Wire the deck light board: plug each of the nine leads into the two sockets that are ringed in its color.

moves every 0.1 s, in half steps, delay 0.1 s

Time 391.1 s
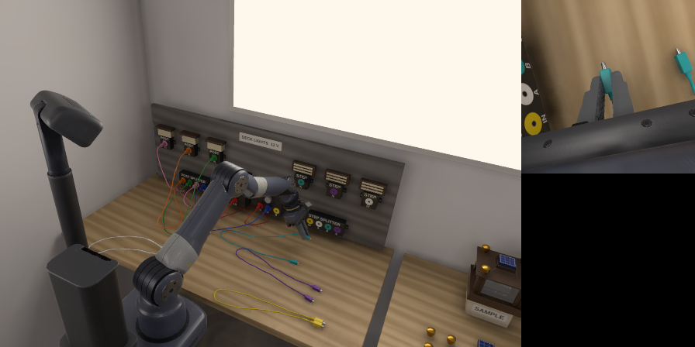C530 R553749554543588482460500408012e477658510

R532482493500444498500
R530486492500444498500
R530488492500442500500
R533488491498442500500
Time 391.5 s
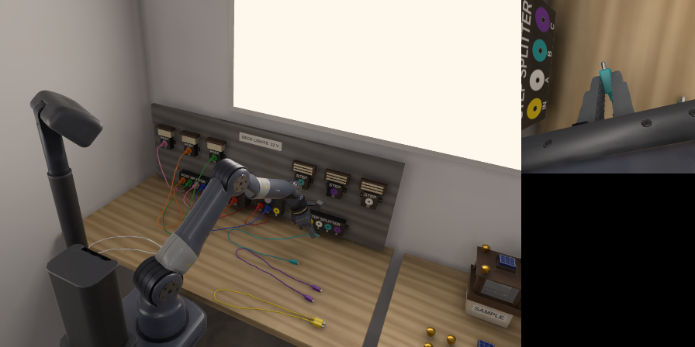C530 R560747553547588502503501400012e479653502

R530490492498444500500
R530490492500444498500
R528490492500442498500
R527490490500442500500
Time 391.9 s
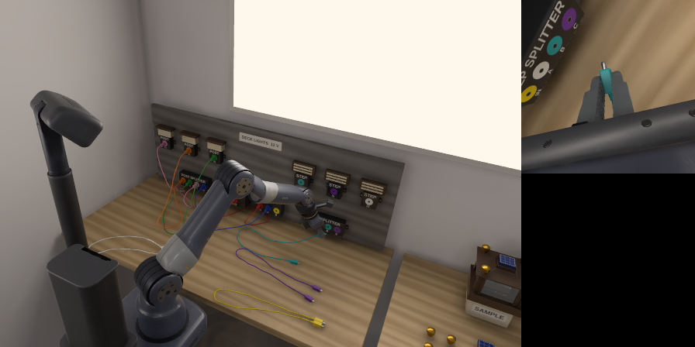C530 R566745552542588521544500410012e482652496

R526488492500442500500
R528486492498442500500
R529486498498444498500
R529490508500448498500
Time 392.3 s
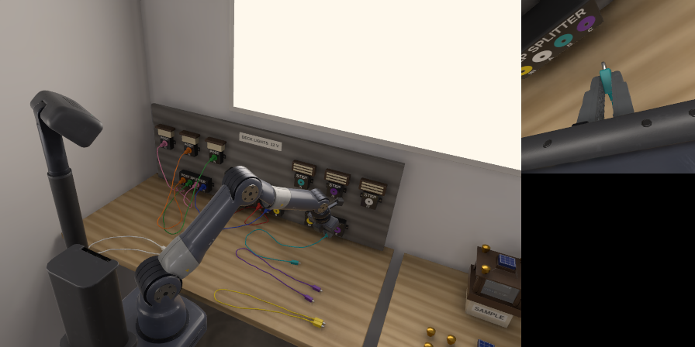C530 R573742551530588536577500436012e489655491

R529492517500460500500
R523496524500478500500
R512498519500492500500
R504500511
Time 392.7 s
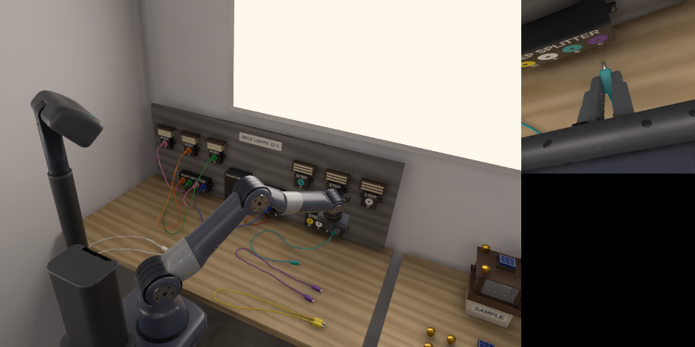C530 R578742555522588542588501453012e495663492

hold
R498498498500500498500
hold
hold
